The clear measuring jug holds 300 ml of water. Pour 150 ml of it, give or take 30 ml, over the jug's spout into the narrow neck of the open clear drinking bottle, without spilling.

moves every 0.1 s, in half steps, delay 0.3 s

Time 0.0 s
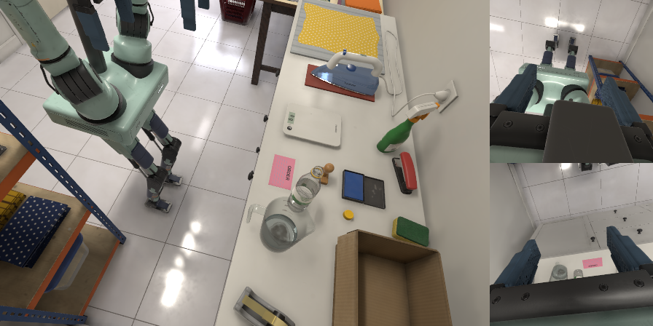C557 R443583378500600500523500597094e382561401 L480592416500600500477500403094e441567471

hold
R504504495
R509510488
R520524474
R534540459500500500497
R552562443
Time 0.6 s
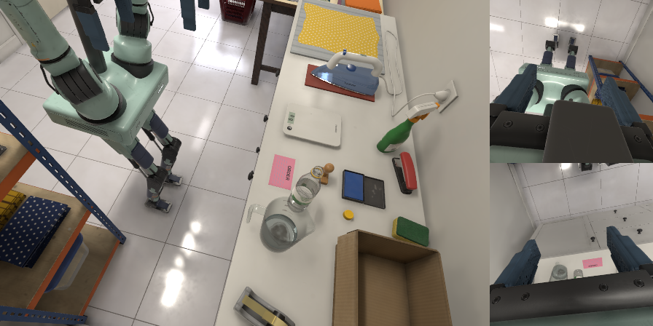C557 R443583377500600500523500597094e383561401 L480592416500600500477500403094e441567471

R570580430500500500493
R586594425
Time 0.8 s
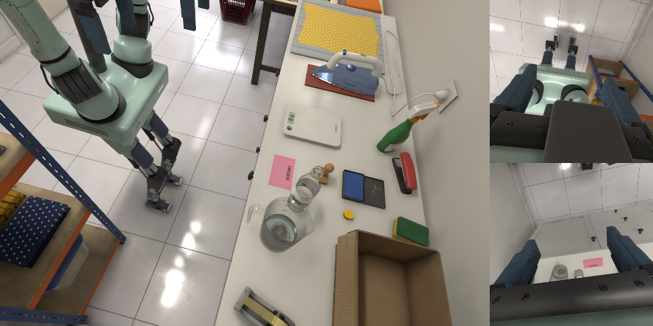C557 R445585375500600500523500597091e384561399 L480592416500600500477500403094e441567471

R597602428500500500492
R604608433498496504500
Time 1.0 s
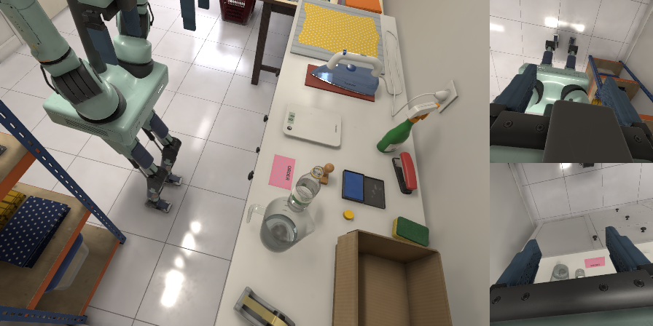C557 R449590371500600500523500597084e387561395 L480592416500600500477500403094e441567471

R605610437493490509492
R605610442488478519500
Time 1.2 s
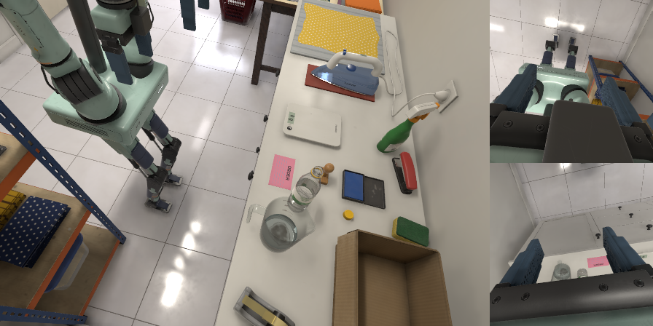C557 R455596366499600500523500597084e389561392 L480592416500600500477500403094e441567471

R604608444484466528492
R603606450479456538500
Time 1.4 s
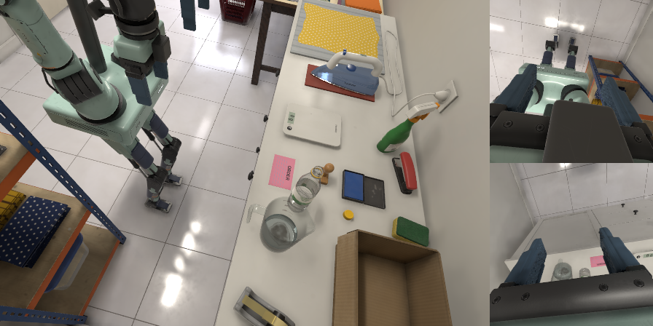C557 R463605360499600500523500597076e395563384 L480592416500600500477500403094e441567471

R602602453475450543492
R598598457472446547500
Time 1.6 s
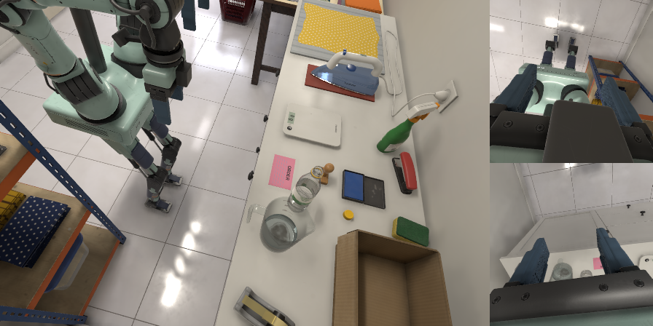C557 R474616354492600496516505599060e409571368 L480592416500600500477500403094e441567471

R591592461472444550494e656594518
R584584466471442553500e645582551
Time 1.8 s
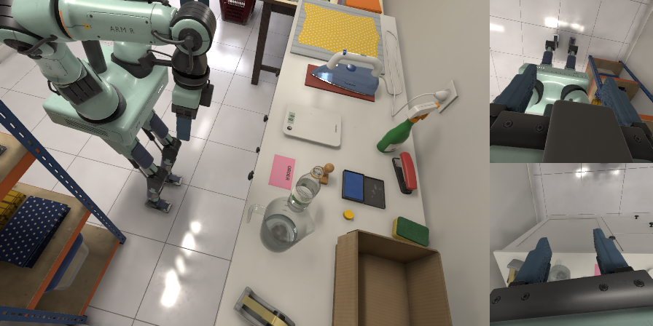C557 R483625350482598489502512599052e423580361 L480592416500600500477500403094e441567471

R581574468471442553494e630574573
R576566468471442553500e616574580
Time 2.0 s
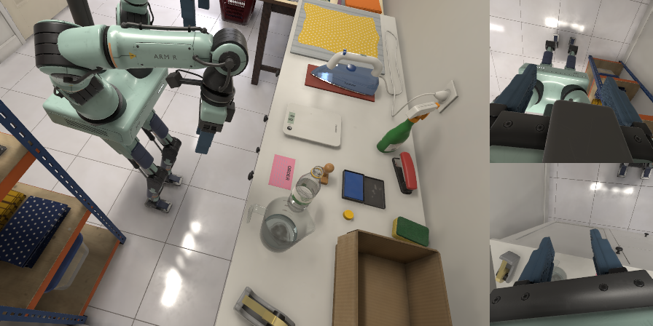C557 R489631347474595481489517598052e429584360 L480592416500600500477500403094e441567471

R575562469470442551495e602578584
R572558468470442551500e585582579
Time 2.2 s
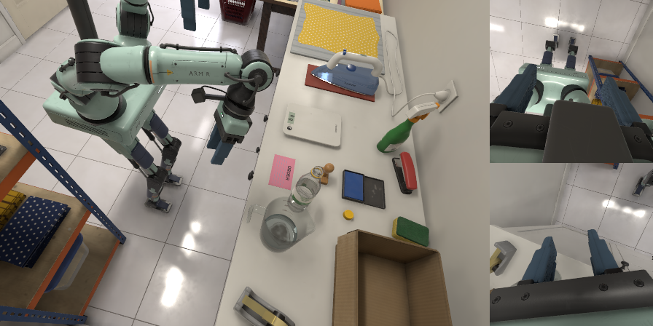C557 R498641343463586465466522591040e447595366 L480592416500600500477500403094e441567471

R570554469470442551500e572586569
R568550469471440553500
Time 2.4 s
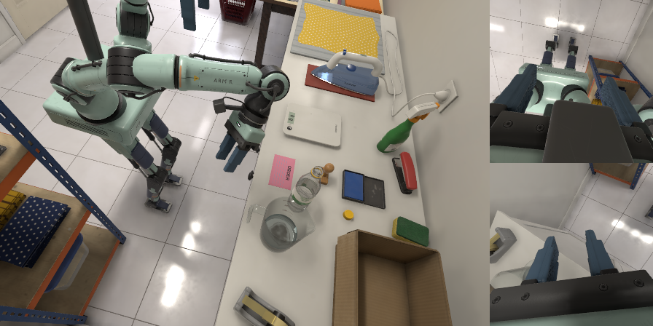C557 R504647341457577452448523582035e456601373 L480592416500600500477500403094e441567471

R565548468472440554500
R557542470473446549500
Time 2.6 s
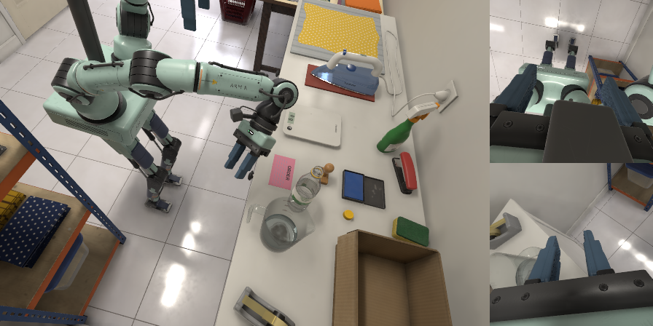C557 R510652338456566439432521571035e463609379 L480592416500600500477500403094e441567471

R543532474478456541500
R527522479484470528500
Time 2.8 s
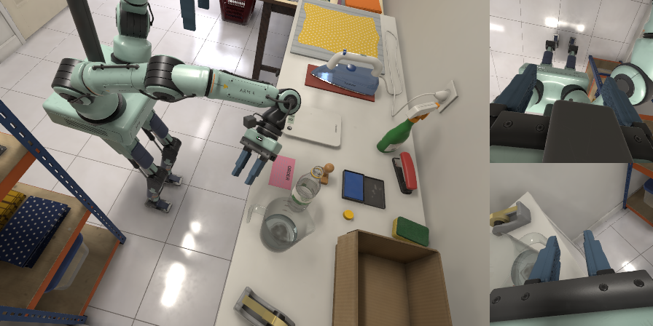C557 R516656336459554426419515556035e467616383 L480592416500600500477500403094e441567471

R513514483
hold
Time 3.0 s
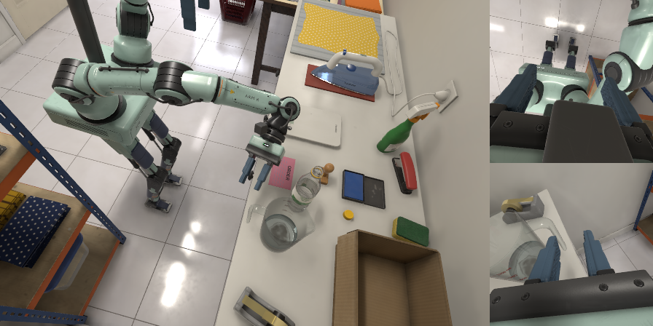C557 R521660334464542417409506542035e469620386 L480592416500600500477500403094e441567471

R501504495500498500500
hold
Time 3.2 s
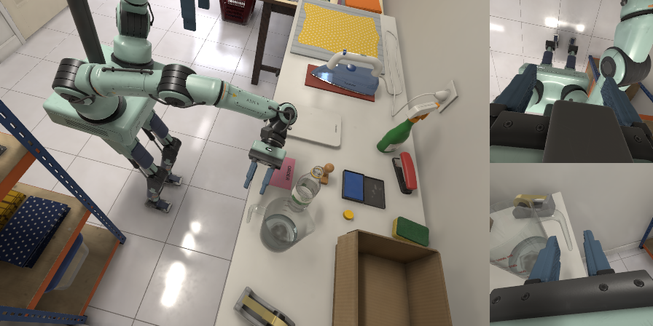C557 R523662332468535412406500534035e469621386 L480592416500600500477500403094e441567471

hold
R499500498
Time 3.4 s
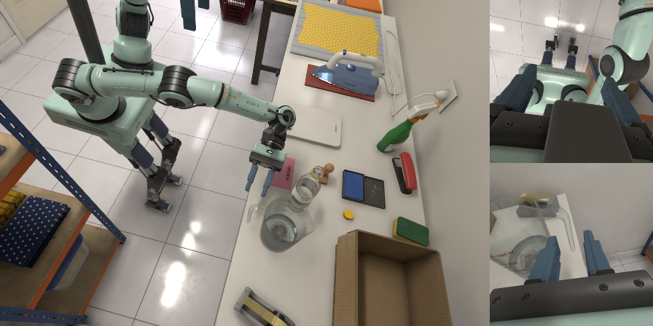C557 R523662331469534411406500533035e469622386 L480592416500600500477500403094e441567471

R499504494
R499508487
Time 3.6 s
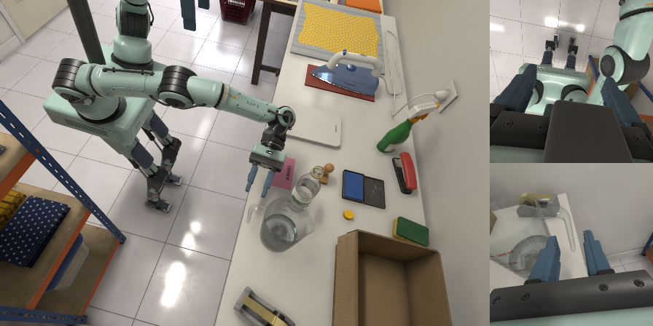C557 R523662331470534411405500532035e469621386 L480592416500600500477500403094e441567471

R495516473
R491522461
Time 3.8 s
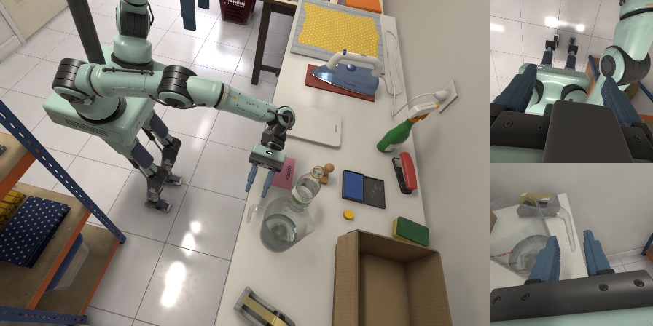C557 R523662331470534411405500532035e469621386 L480592416500600500477500403094e441567471

R486524450
R485524448
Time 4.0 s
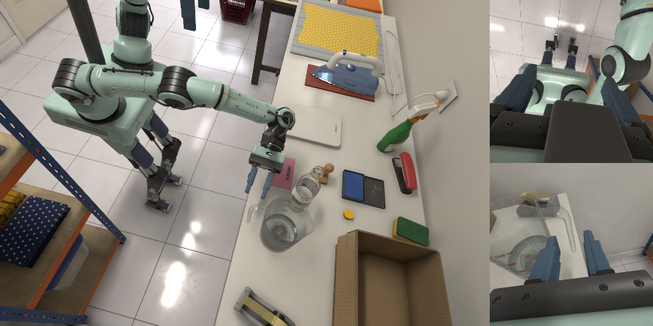C557 R523663329470534411405500532035e469622385 L480592416500600500477500403094e441567471

R482520448
R484518454
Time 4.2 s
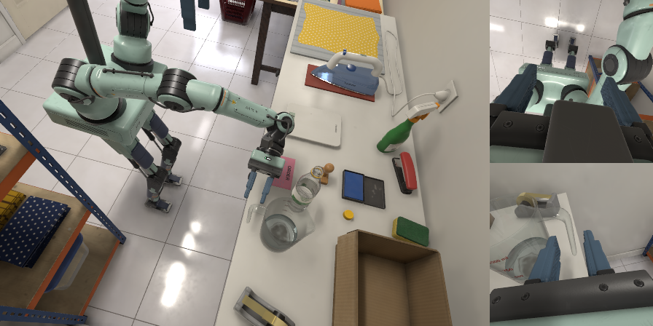C557 R522666325470534411405500532035e469623383 L480592416500600500477500403094e441567471

R487514463
R492510475500498500500
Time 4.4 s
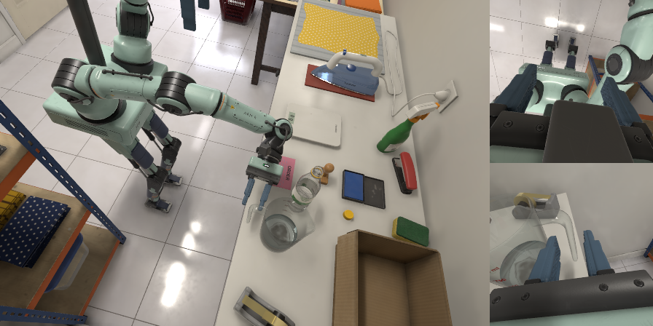C557 R521667322469534411405500532035e469623382 L480592416500600500477500403094e441567471

hold
hold
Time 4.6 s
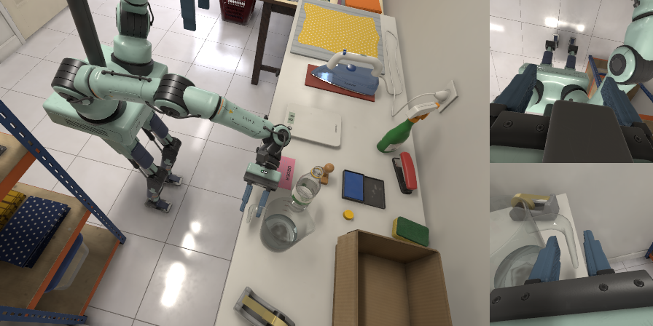C557 R520669318469534411405500533035e468623379 L480592416500600500477500403094e441567471

R499500498
R499500498500500500465
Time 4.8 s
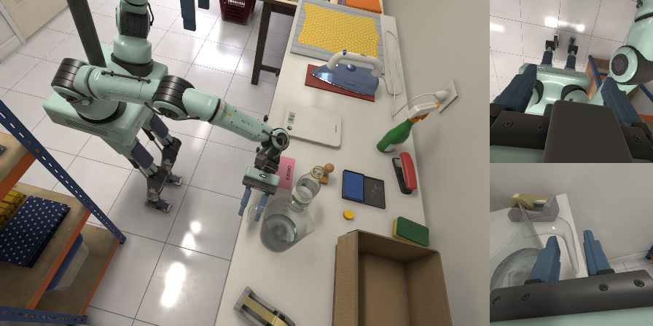C557 R519669316470534411405500532035e467623378 L480592416500600500477500403094e441567471

hold
hold
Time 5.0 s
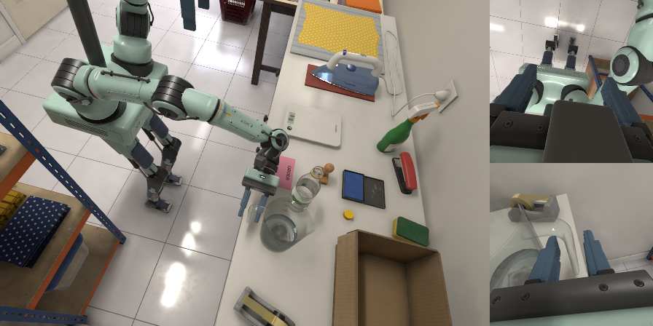C557 R519669315470534411405500532035e467623378 L480592416500600500477500403094e441567471

hold
hold
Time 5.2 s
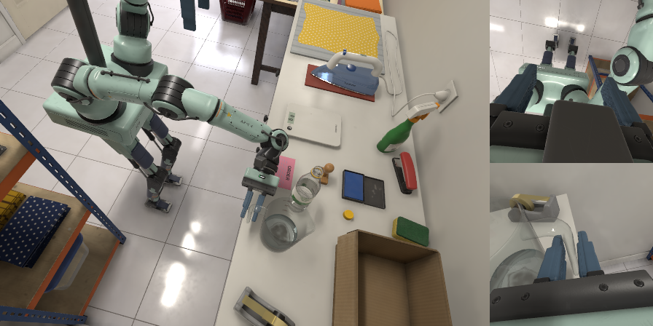C557 R519669315470534411405500532013e467623378 L480592416500600500477500403094e441567471

hold
R501494502
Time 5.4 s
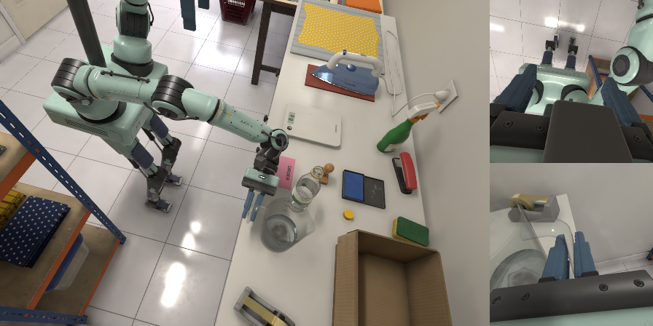C557 R519669315470534411405500532013e467623378 L480592416500600500477500403094e441567471

R501484502
R499468498499498498500
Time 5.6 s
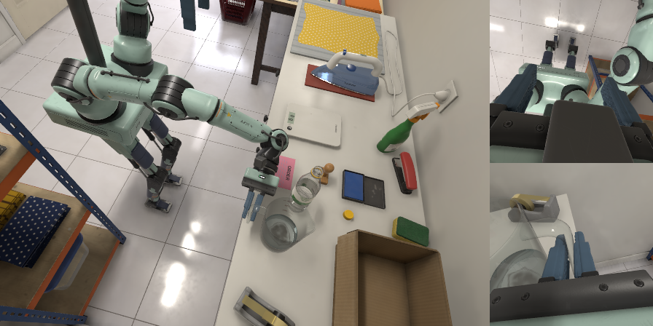C557 R519669315470534411405500532013e467623378 L480592416500600500477500403094e441567471

R497450495499492498500
R494430487499484503500
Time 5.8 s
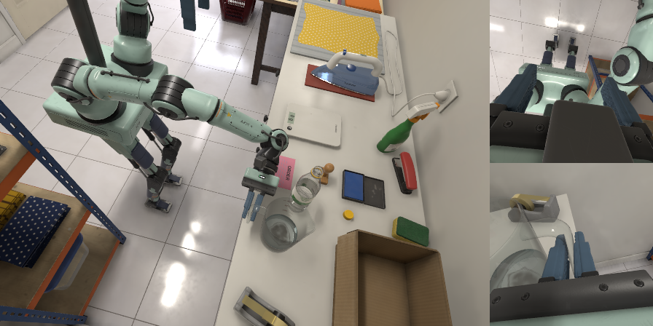C557 R519669315470534411405500532013e467623378 L480592416500600500477500403094e441567471

R495412480501474509500e454408478
R496398474502466511500
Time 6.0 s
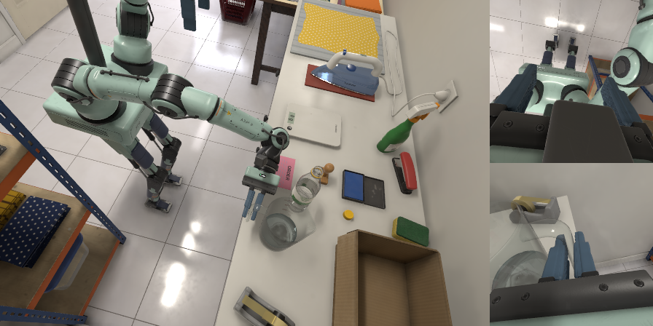C557 R519666315471534411405499530013e466619377 L480592416500600500477500403094e441567471

R495396473501462513500
R497398472500460516500
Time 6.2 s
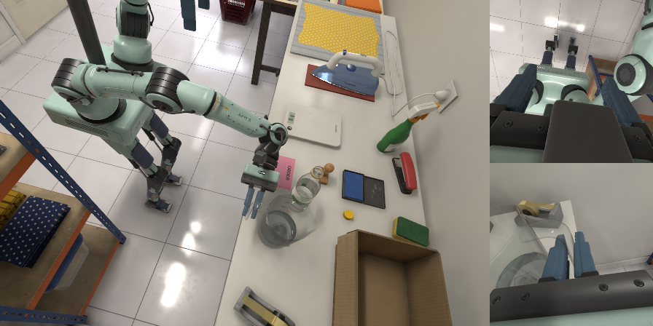C557 R519659313476534409403497524013e463612376 L480592416500600500477500403094e441567471

R501406474499460517500
R503414475500460519500
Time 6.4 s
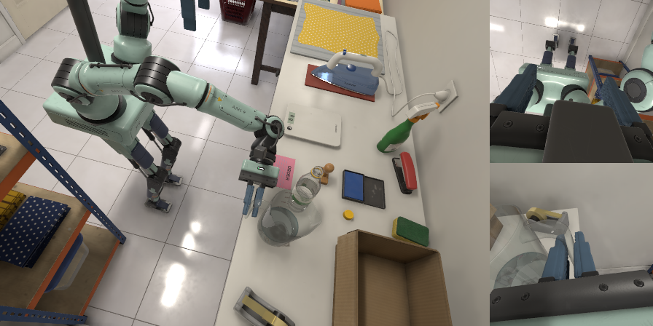C557 R518651311485534407401492513013e458603374 L480592416500600500477500403094e441567471

R507420477498460520500
R509426480496460521500
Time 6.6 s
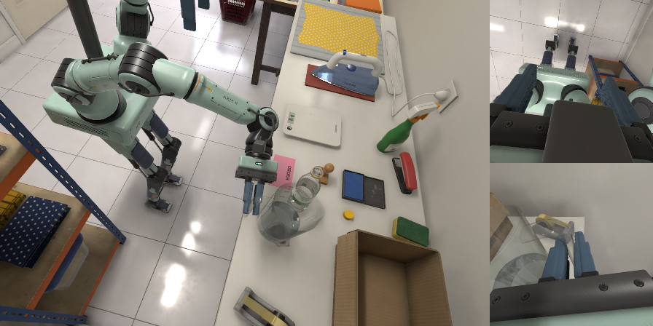C557 R518645309492534406401488504013e455599373 L480592416500600500477500403094e441567471

R511430484495462522500
R515434486493462523500
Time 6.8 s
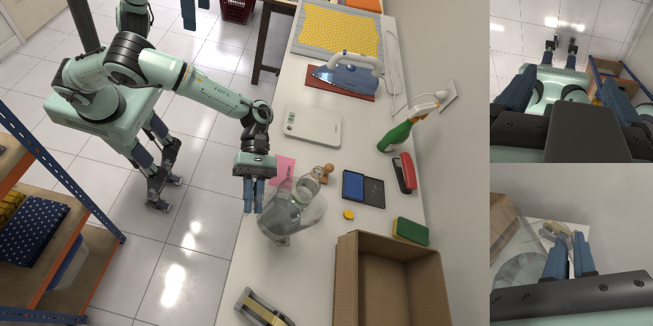C557 R519636307503533406403480490013e447591371 L480592416500600500477500403094e441567471

R516438488491462524500
R520442490488462523500
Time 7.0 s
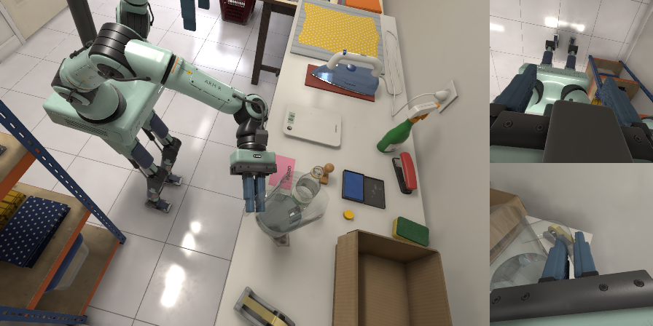C557 R520630305512533406406473479013e443587371 L480592416500600500477500403094e441567471

R520446495488464523500
R525448499487464524500
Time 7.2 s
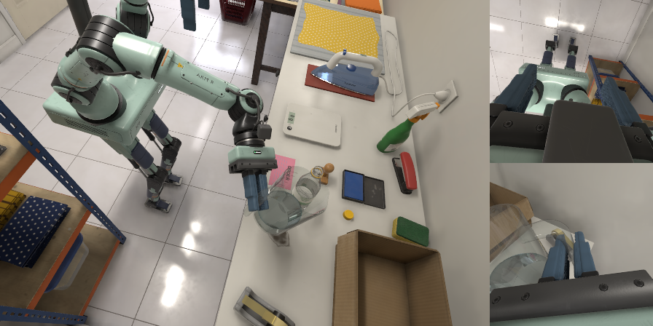C557 R521625304520532407411465470013e439584370 L480592416500600500477500403094e441567471

R528452504487464524500
R531460509486464523500
